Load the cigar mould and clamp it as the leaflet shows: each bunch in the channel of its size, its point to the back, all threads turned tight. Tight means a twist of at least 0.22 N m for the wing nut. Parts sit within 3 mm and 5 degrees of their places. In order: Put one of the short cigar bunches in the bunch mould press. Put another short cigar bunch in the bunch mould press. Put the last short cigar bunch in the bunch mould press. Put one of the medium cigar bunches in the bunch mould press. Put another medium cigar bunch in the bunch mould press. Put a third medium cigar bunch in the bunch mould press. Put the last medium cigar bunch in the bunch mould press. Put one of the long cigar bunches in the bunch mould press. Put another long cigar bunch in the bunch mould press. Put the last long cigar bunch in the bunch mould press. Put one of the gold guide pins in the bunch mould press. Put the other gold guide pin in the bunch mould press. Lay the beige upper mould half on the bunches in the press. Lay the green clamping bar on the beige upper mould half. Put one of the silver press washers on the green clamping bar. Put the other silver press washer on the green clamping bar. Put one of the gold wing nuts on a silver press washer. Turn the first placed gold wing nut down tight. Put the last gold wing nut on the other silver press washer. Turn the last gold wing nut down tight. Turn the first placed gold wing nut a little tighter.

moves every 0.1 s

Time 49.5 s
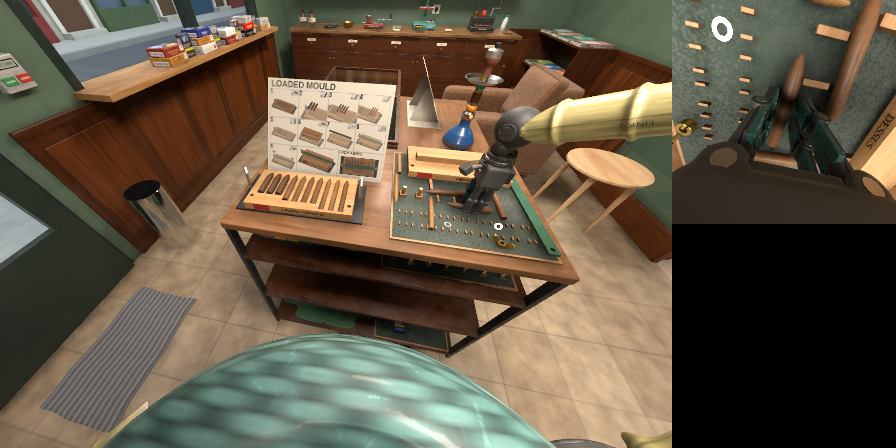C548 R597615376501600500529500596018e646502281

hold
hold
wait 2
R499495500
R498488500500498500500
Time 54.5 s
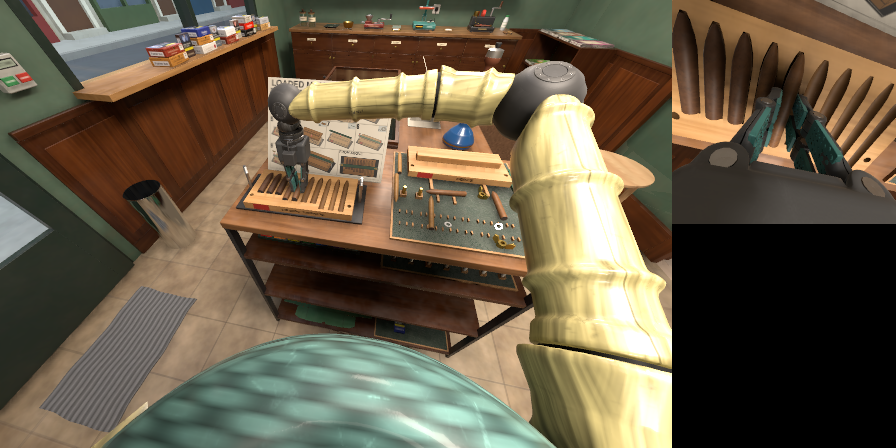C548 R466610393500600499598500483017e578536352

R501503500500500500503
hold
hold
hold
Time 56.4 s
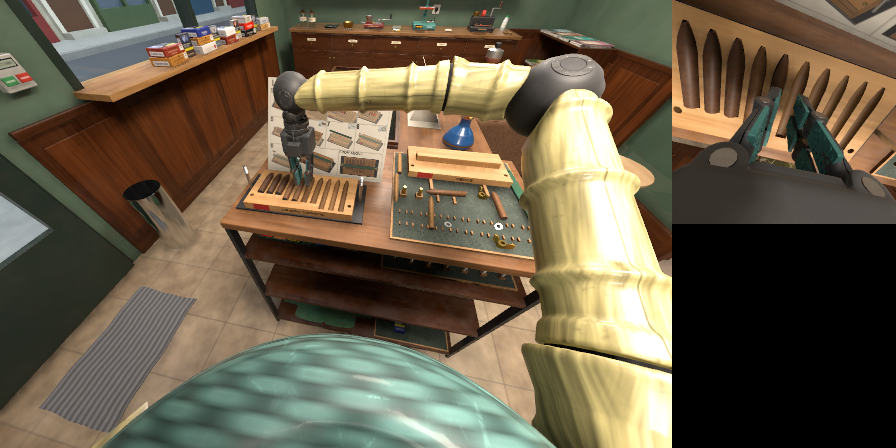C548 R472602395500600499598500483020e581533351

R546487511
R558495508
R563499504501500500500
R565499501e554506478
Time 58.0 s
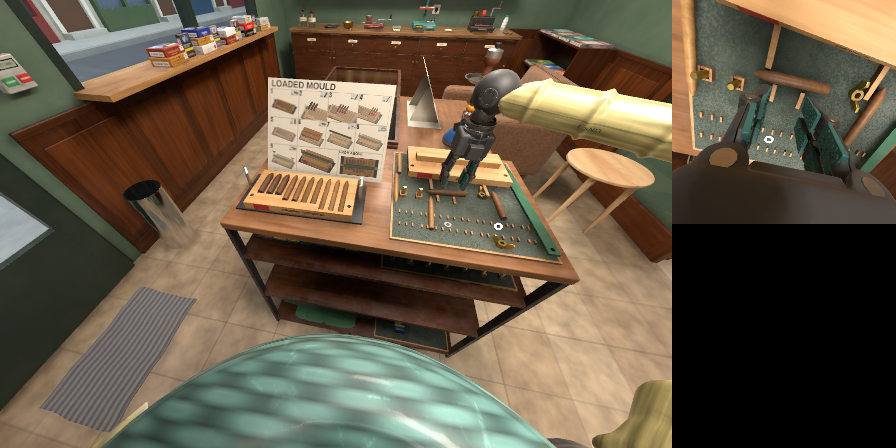C548 R584601386499600501598501481042e659544295

R564502487499501499500
R564503486
R560503487
R549503489
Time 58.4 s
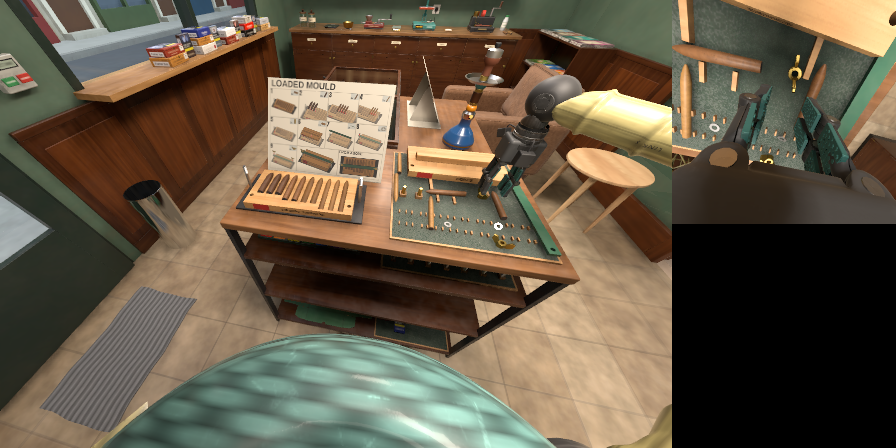C548 R611602380499600500598501480042e669550277

R537502492
R522501495
R510500498
R503499499
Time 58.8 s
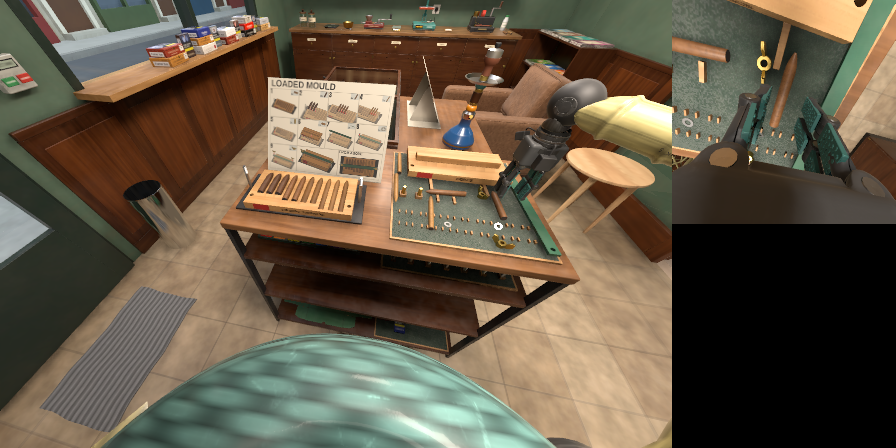C548 R620603378500600500598500481042e672552270

R500499500
hold
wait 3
R499499501
hold
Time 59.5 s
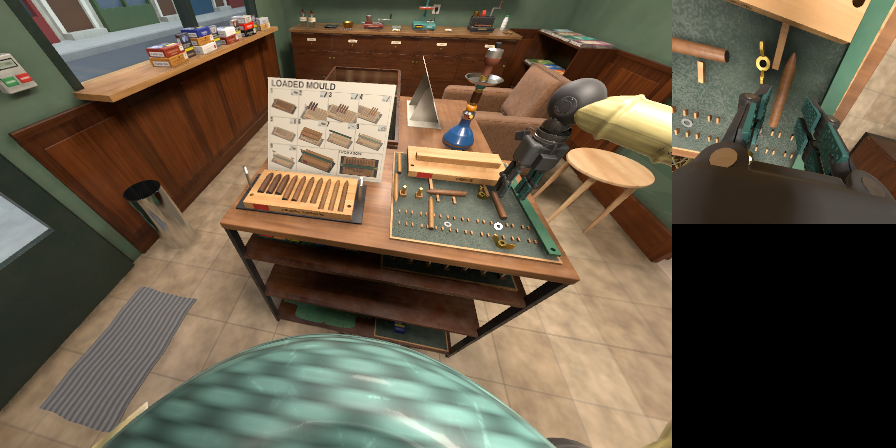C548 R620603378500600500598500480042e672552270

hold
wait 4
R498506500501500500485
R497514500
R497522500
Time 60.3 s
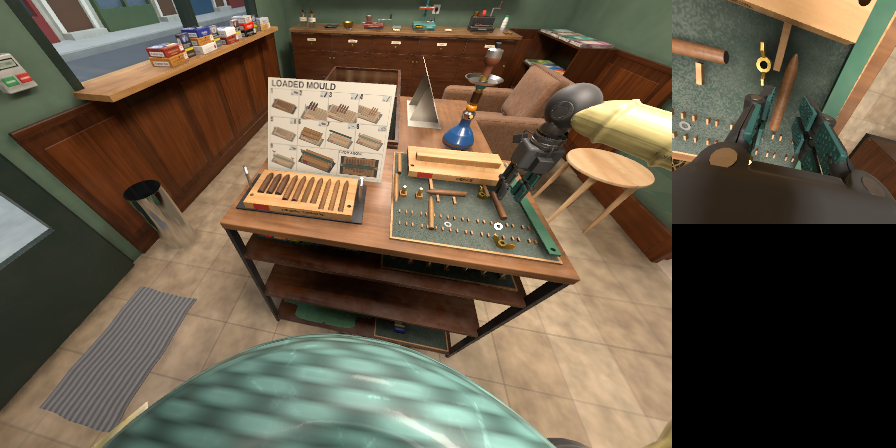C548 R620605378500600501598500480034e672553270

R497526500e501511502
R498521500
R499512500
R499504500
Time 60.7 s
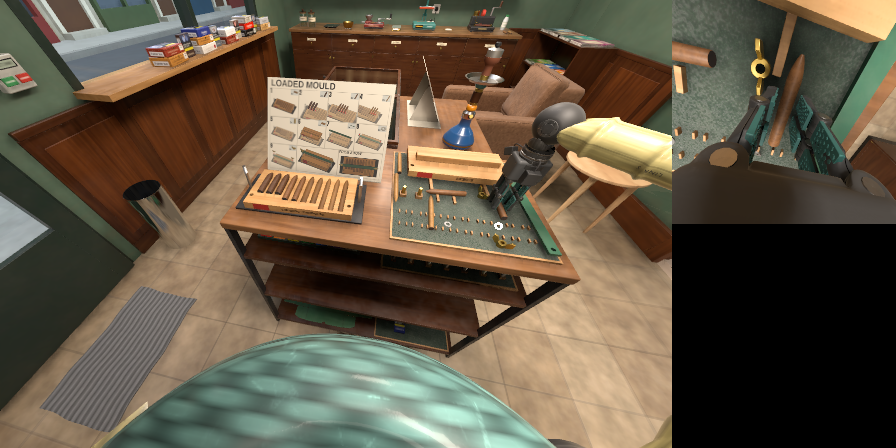C548 R619614379500600501598500480027e672556271

hold
hold
R500499500500500500487
hold
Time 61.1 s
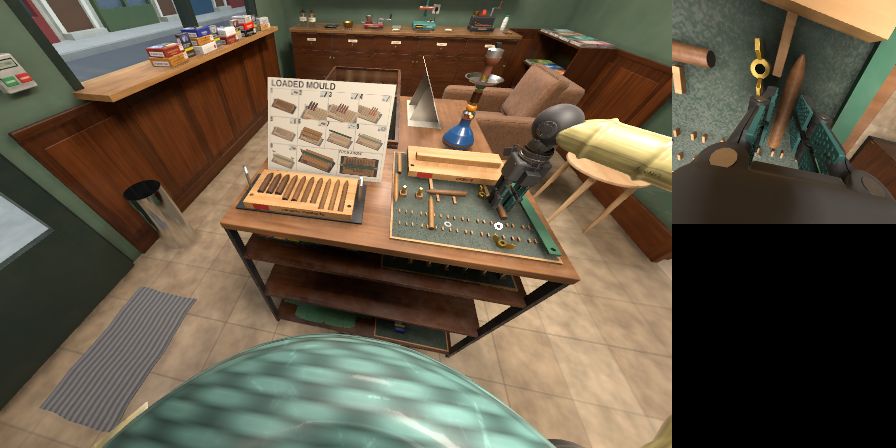C548 R619615379500600501598500480024e672556271

hold
hold
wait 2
R499496499
R497489500
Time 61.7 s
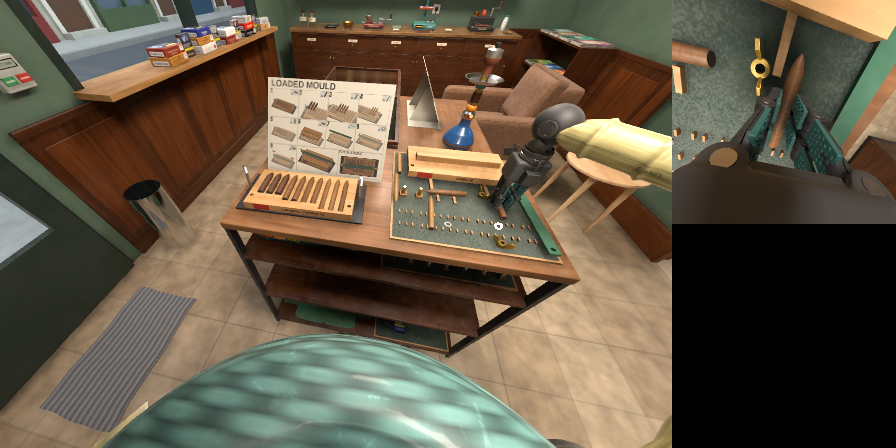C548 R619614379500600501598500480017e673556271

R490474501
R479460502
R463452504
R449452505499500500500
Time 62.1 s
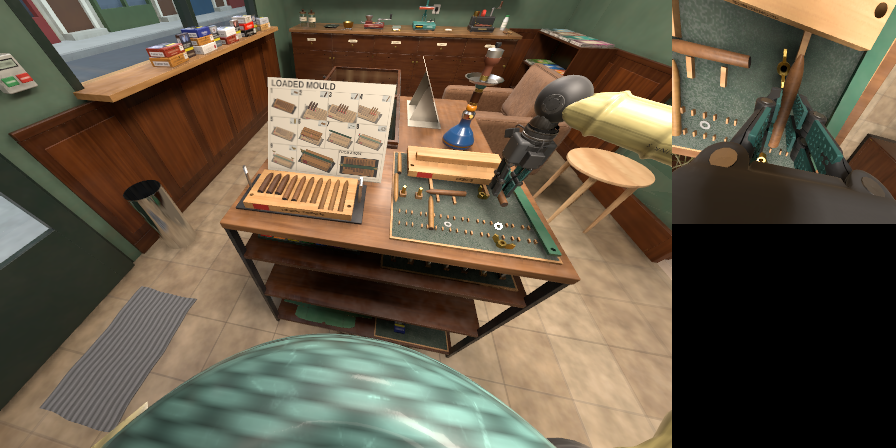C548 R610599380500600501598500480017e670550275

R439464506e480477535
R434478507e478482538
R432490507
R431497507500499501500
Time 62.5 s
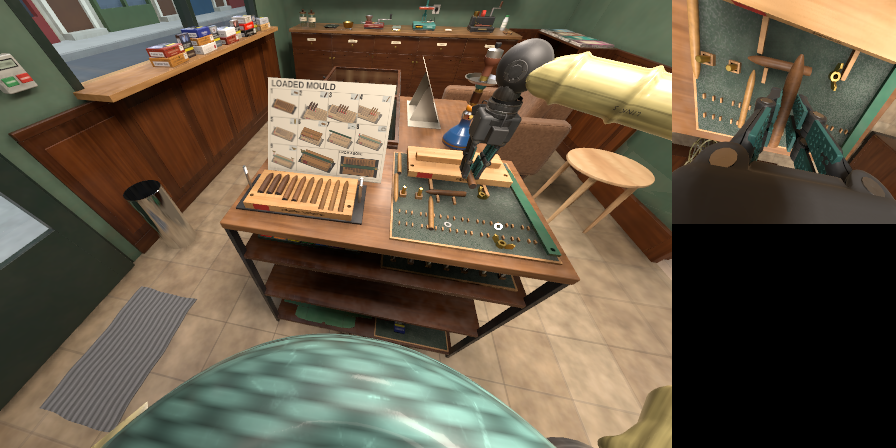C548 R582588382501600500598499480017e660540291

R430500506
R431500506
R431500507e464489541
R431500507
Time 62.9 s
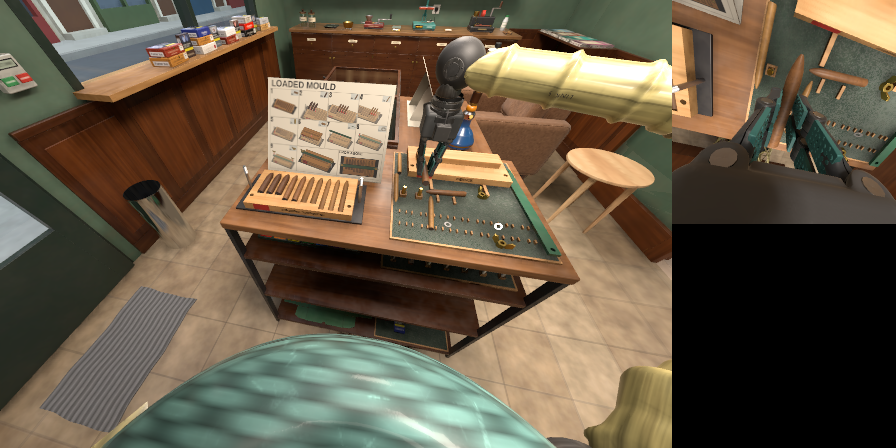C548 R552587385501600500598499481017e645533310

R431501507
R431501506
R431500506500499501500
R431500507e450494536
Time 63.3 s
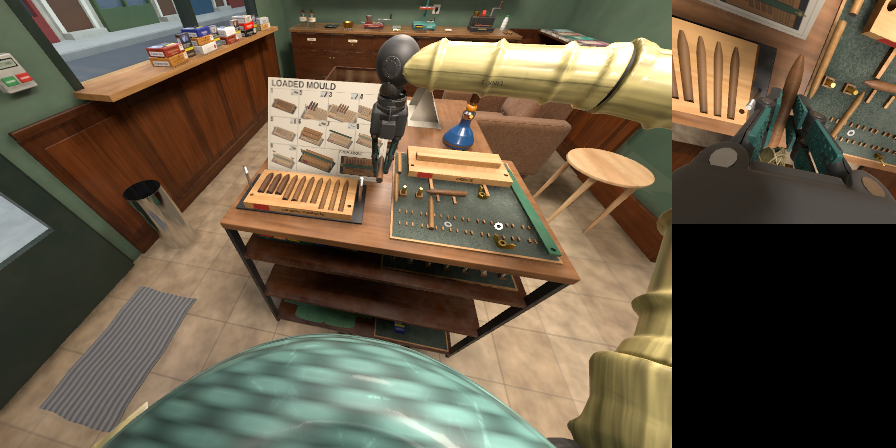C548 R522587388501600499598499482017e625527326

R431501507
R431503507
R432510506
R436519506
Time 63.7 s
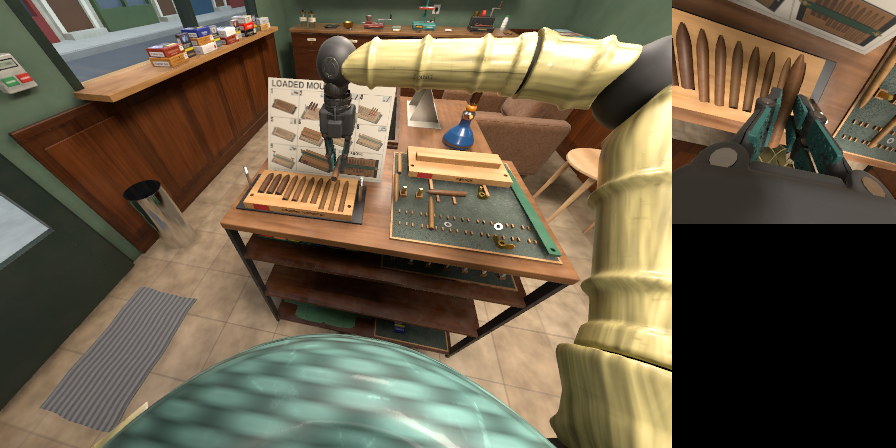C548 R492589391501600499598499482017e601526340

R446529506
R459534505
R475526503
R488515501
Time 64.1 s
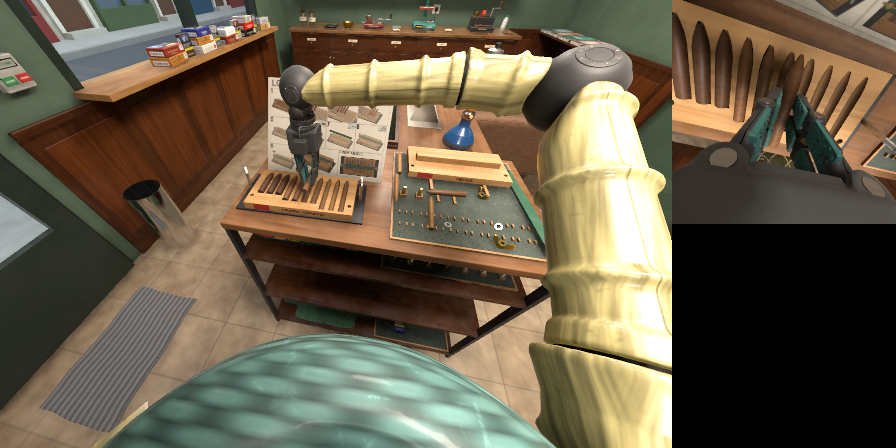C548 R474601392501600499598499482017e585530348

R496506500500499501500
hold
hold
R501500500500501500500
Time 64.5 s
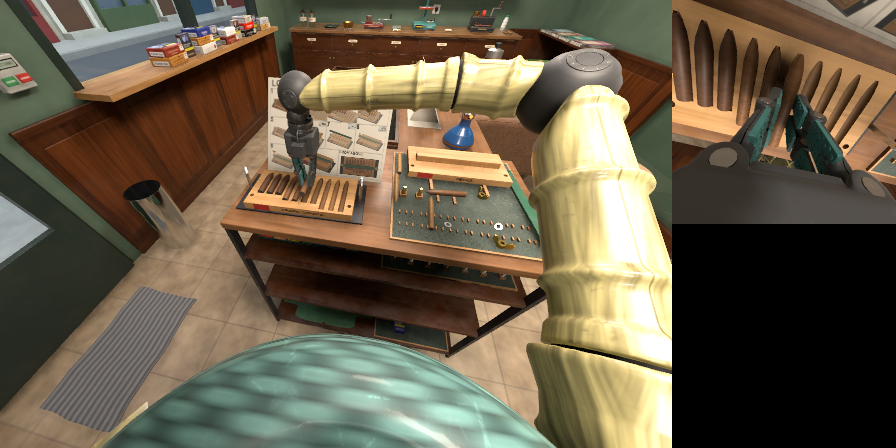C548 R473603392500600499599500483017e584532349

hold
hold
hold
hold
R500500500
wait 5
R501504499
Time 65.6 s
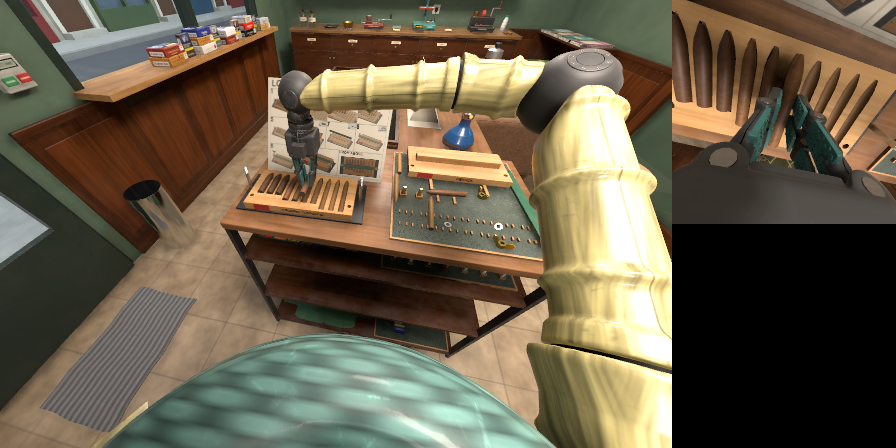C548 R473603393500600499598500482017e584532349

R501509499
R500513499501499500500
R500515499
R500512499
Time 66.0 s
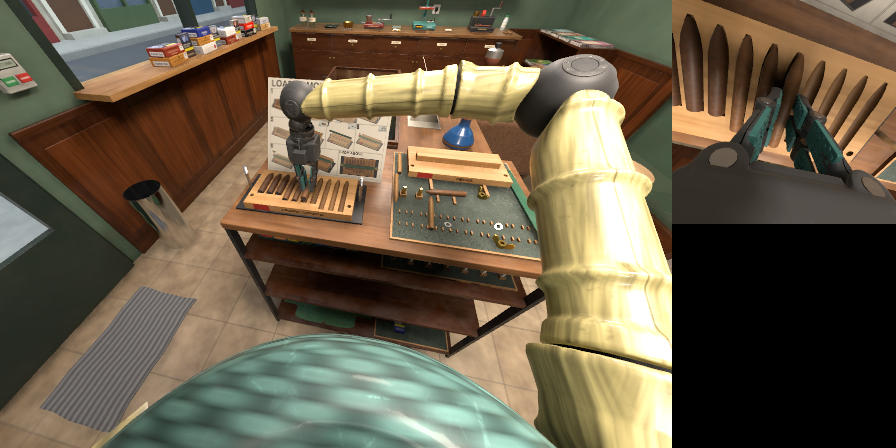C548 R473608392500600500599500483017e584534350

R500507499500500500510
R500502500500500500503
R500500500
hold
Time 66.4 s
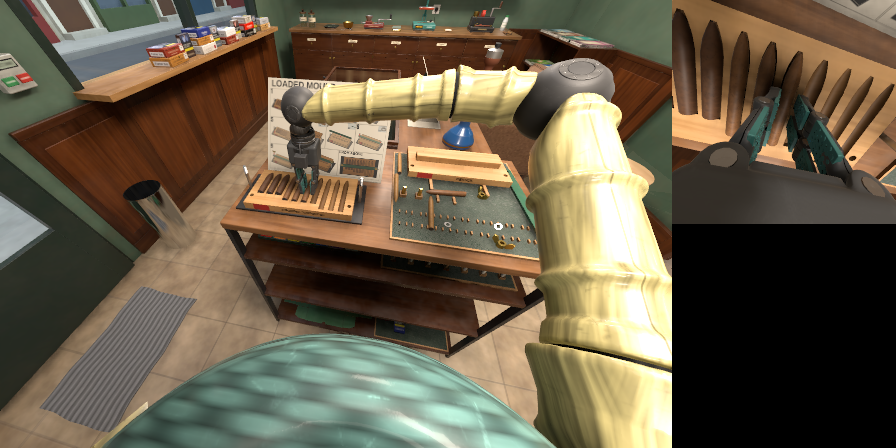C548 R474610392500600500599500483020e585535350

hold
hold
hold
R500500500
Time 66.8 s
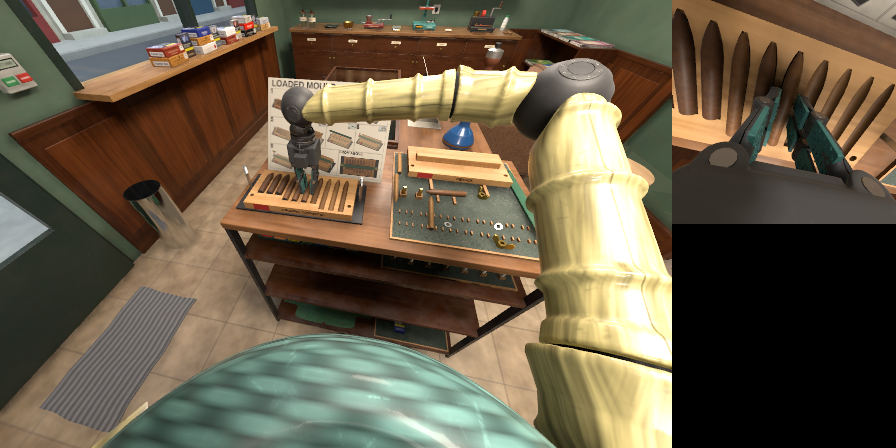C548 R474610392500600500599500483020e585535350

hold
hold
R500496500
R501491500500502499500
R505483501500507500500
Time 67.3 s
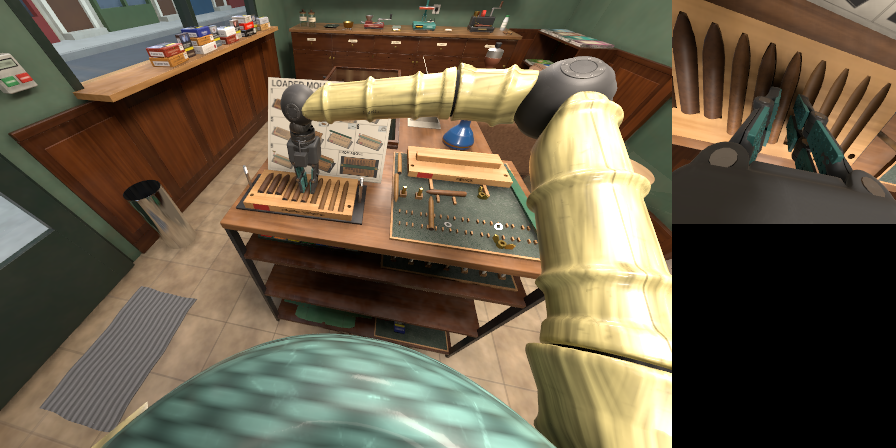C548 R474609392500600500598500482020e585534349

R511477503499514500500
R521480506499526500500
R529487509499537500500
R536494510499545501500
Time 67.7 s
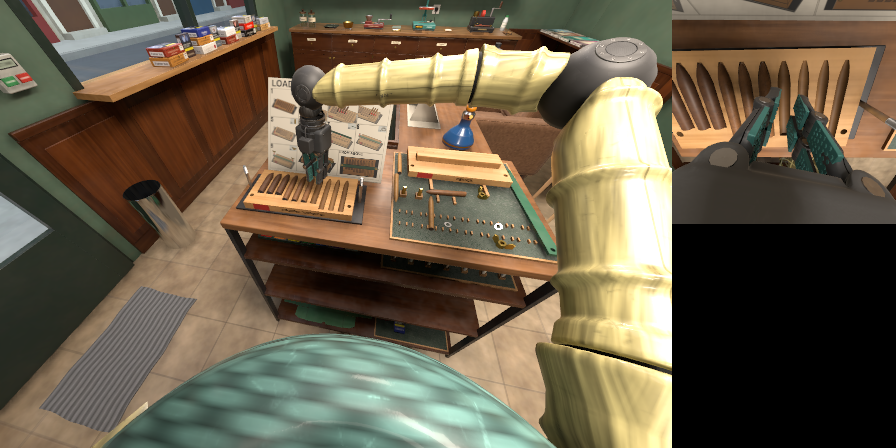C548 R482600395500600499585499447020e591527345

R540499510499550501500
R542500509499551501500
R541499508500552501522
R541499507500552501500
